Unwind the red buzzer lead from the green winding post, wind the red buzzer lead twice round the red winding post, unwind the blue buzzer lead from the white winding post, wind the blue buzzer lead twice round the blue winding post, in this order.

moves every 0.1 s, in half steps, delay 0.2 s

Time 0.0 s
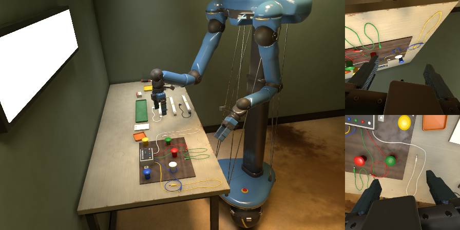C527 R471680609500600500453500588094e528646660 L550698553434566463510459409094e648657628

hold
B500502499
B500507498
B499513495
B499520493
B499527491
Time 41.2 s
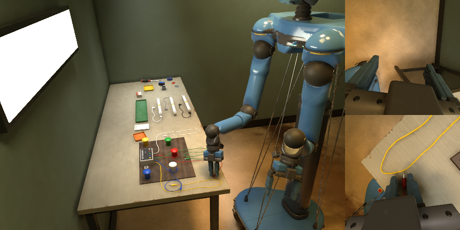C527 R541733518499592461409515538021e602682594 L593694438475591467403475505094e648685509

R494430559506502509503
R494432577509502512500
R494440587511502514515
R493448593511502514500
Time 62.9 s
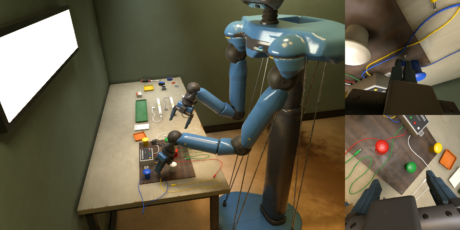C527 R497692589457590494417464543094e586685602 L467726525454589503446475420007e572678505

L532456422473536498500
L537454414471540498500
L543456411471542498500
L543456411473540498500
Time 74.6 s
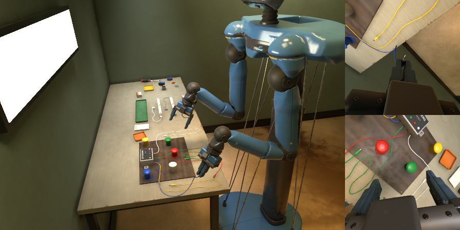C527 R497692589457590494417464543094e586685602 L522708492455589495562527426007e621684497

L530574545
L521572530
L512564520
L506550509
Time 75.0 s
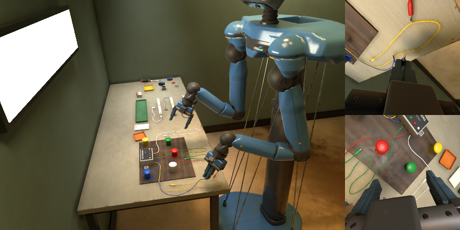C527 R497692589457590494417464543094e586685602 L529723503455589495562527426007e633681492

L503536503
L502520502
hold
hold
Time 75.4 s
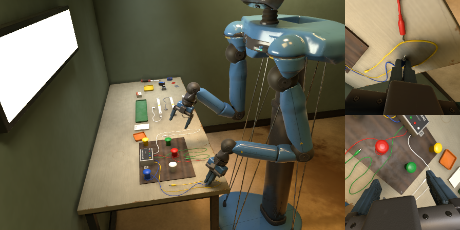C527 R497692589457590494417464543094e586685602 L530733504455589495562527426007e635680490

hold
hold
L500500500500502500513
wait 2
L500498500
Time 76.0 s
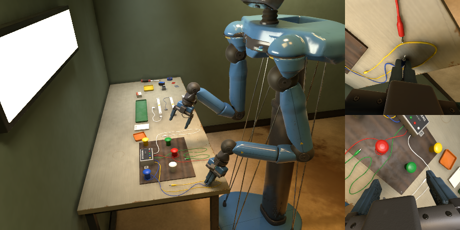C527 R497692589457590494417464543094e586685602 L530733504455589496561527426007e635680490

hold
hold
L500496500
L498478500
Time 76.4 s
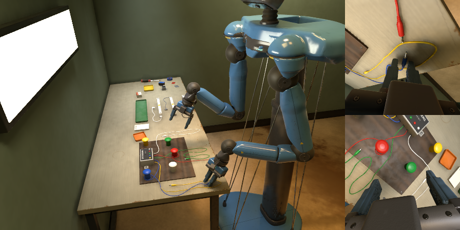C527 R497692589457590494417464543094e586685602 L530733504455589496561527426020e635680490

L498454500
L494428501502500500500
L488412502504500499520
L482404504505500497500
